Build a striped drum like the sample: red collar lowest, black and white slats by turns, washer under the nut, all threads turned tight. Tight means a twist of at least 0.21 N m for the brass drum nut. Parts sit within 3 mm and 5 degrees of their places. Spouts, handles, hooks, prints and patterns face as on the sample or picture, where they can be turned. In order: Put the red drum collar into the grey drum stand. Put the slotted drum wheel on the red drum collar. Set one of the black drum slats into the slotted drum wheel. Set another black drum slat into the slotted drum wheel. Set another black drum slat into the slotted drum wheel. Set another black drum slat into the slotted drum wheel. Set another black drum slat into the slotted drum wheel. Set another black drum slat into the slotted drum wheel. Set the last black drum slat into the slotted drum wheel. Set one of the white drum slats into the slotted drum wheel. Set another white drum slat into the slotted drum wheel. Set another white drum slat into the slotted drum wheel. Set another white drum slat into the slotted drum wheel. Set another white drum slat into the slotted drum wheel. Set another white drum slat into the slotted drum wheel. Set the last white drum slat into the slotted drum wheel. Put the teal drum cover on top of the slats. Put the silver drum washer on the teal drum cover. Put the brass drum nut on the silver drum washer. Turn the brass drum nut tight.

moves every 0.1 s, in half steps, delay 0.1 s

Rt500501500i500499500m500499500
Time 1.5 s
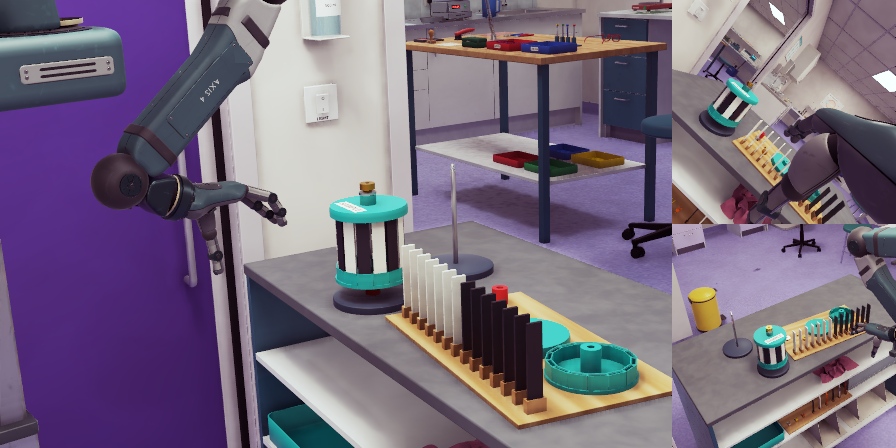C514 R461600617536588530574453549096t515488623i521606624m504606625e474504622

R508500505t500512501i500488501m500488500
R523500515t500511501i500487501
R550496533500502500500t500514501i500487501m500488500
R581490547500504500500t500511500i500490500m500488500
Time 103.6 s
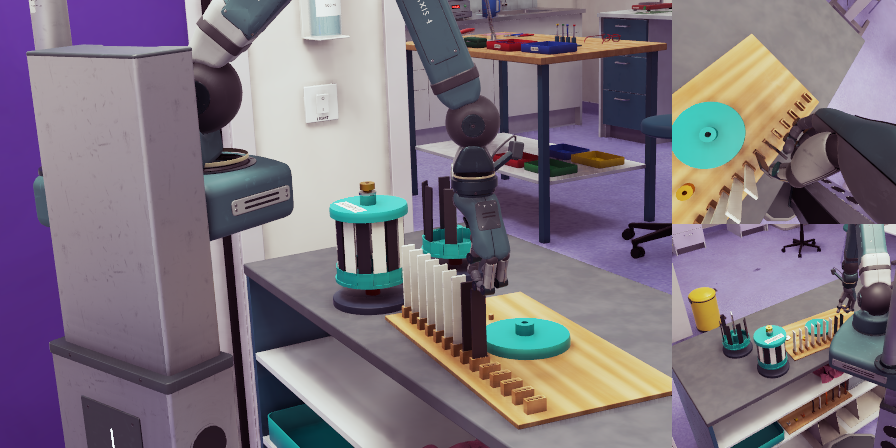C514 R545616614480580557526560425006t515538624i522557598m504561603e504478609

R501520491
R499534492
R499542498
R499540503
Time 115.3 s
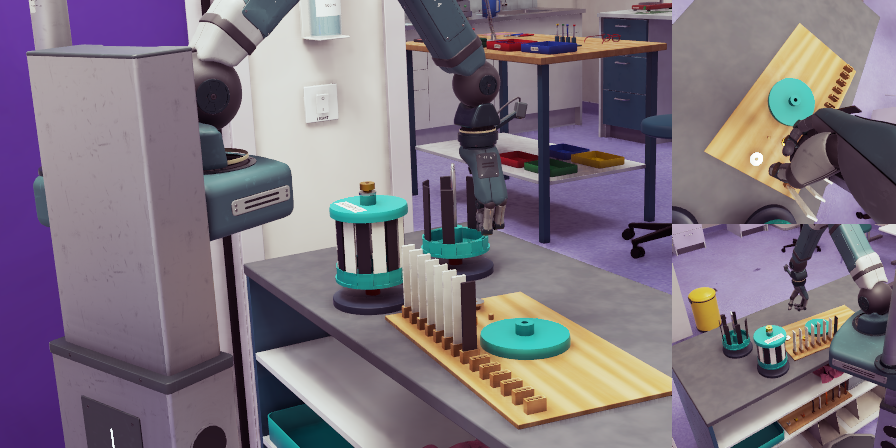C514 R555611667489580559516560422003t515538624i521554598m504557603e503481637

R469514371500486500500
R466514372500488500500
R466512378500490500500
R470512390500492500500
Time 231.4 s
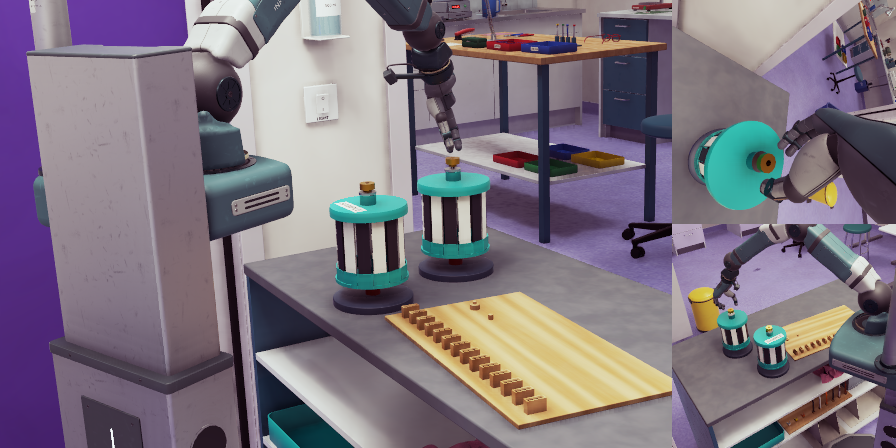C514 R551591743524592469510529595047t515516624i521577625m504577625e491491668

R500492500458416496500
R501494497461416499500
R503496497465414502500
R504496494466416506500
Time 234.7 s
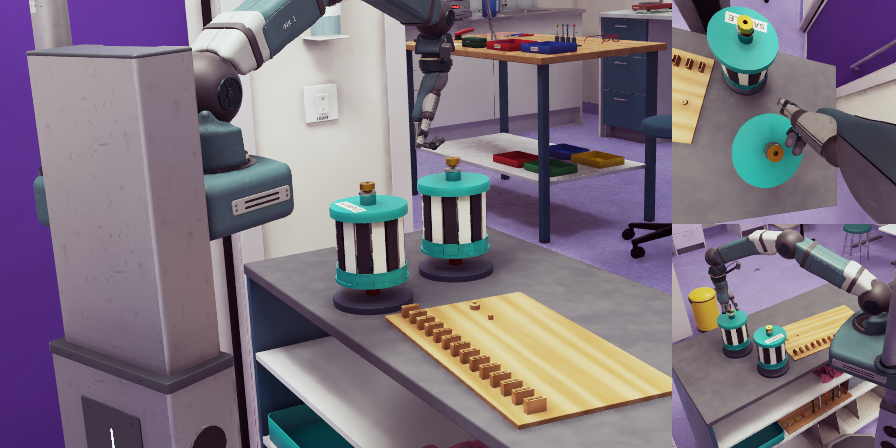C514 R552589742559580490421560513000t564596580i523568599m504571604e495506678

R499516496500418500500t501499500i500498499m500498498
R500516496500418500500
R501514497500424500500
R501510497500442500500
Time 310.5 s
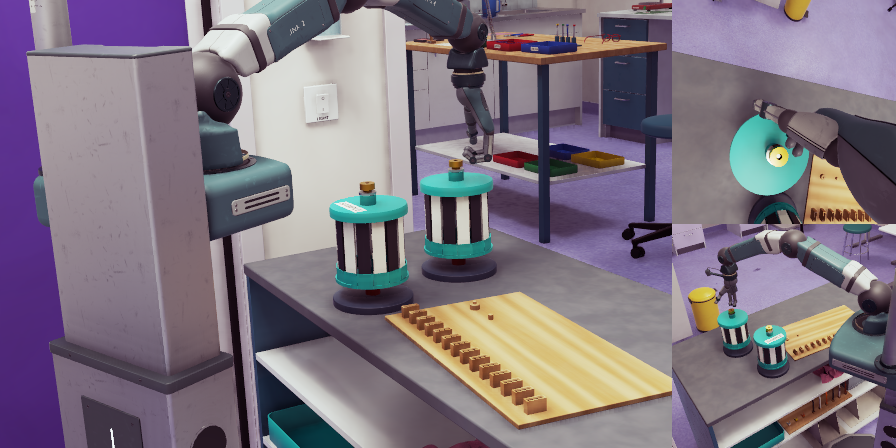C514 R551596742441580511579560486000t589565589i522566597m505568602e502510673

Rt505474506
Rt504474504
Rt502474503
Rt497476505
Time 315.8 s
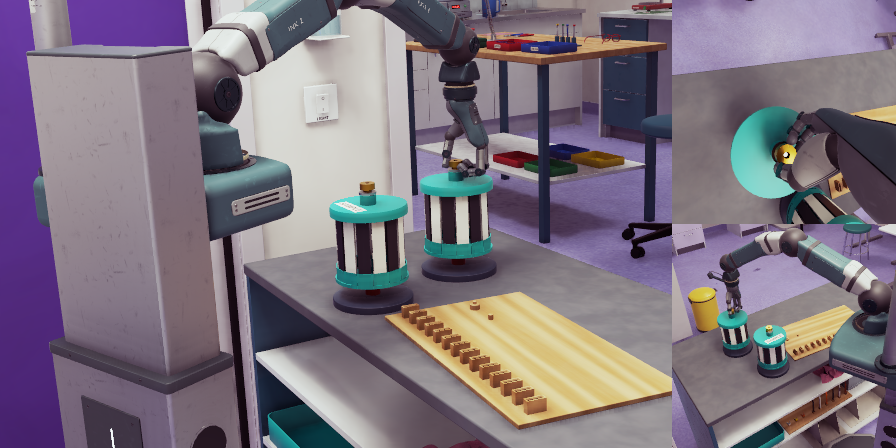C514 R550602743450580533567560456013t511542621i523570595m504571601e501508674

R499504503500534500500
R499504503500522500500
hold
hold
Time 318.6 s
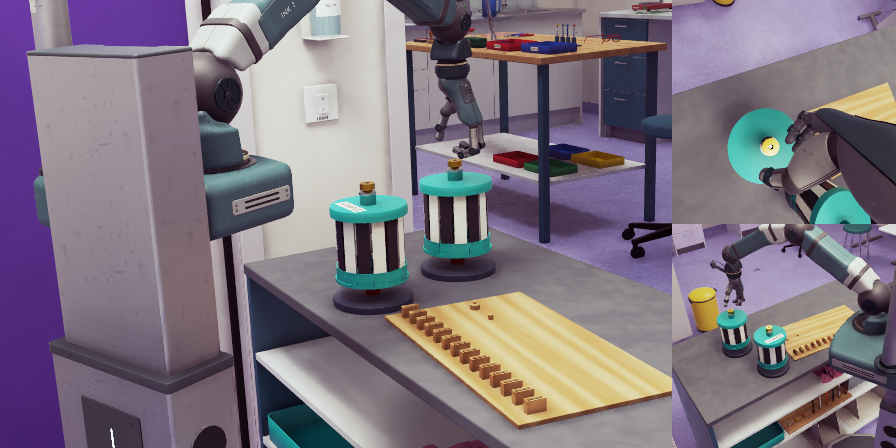C514 R547589739456580542563560451034t531530624i523577603m504580609e496494667

R439456422513452478500t511552462i500501501
R456472444509464484500t500532474
R472484465503478490500t496515488
R487492483500490496500t497505497
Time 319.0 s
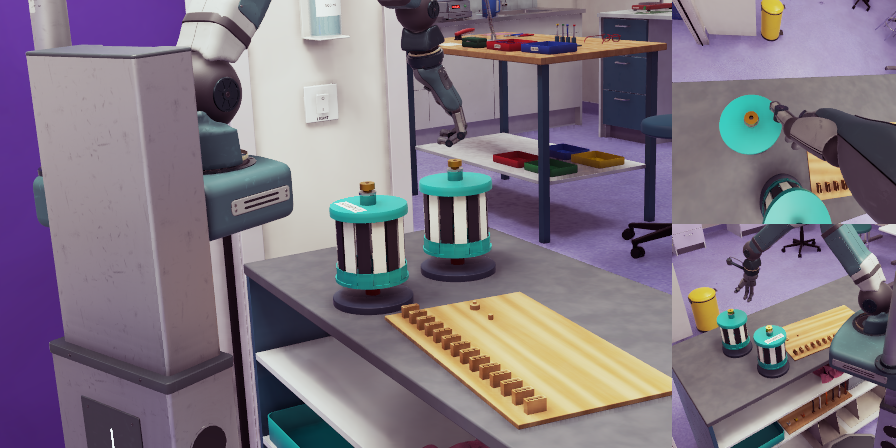C514 R536581724456583536583552481000t568590583i523580605m504584611e483474653

R496498495t496501501
Rt497501500
hold
hold
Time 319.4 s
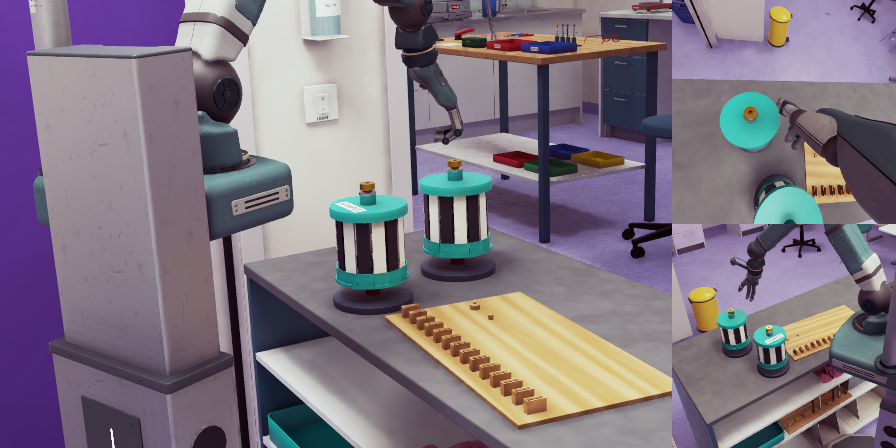C514 R534580722457583534585550485000t564595580i523580605m504584611e482472651

hold
hold
hold
hold
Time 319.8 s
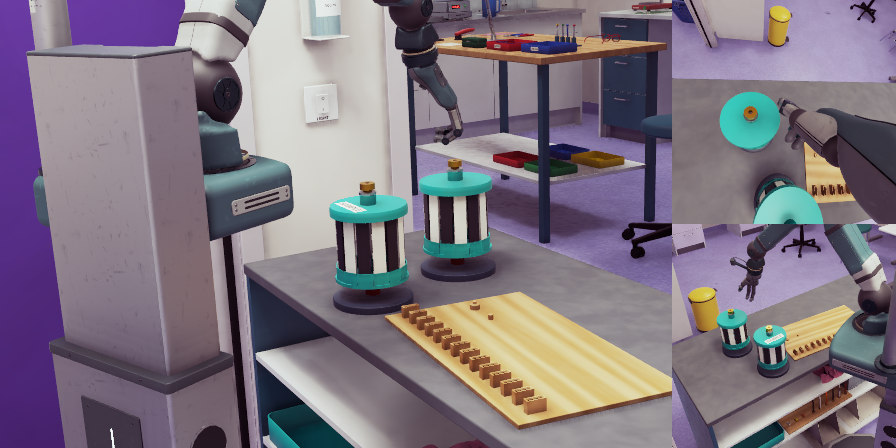C514 R534580722456583534585551485000t564596579i523580605m504584611e482473651

hold
hold
hold
hold
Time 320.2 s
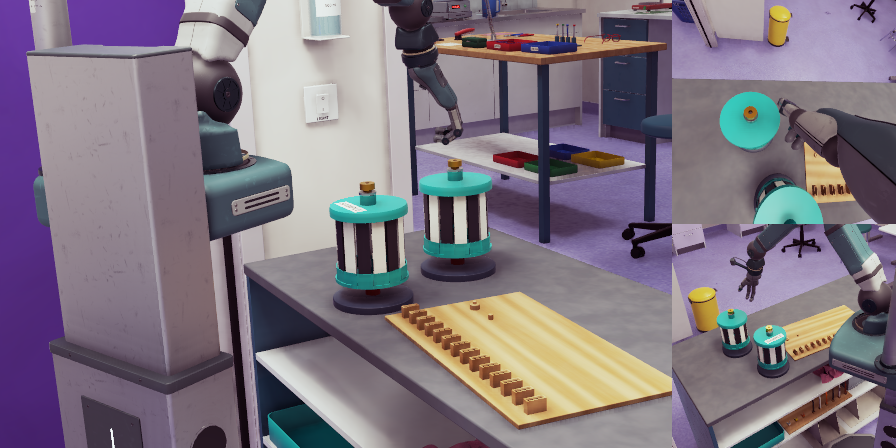C514 R534580722456583534585551485000t564596579i523580605m504584611e482473651

done
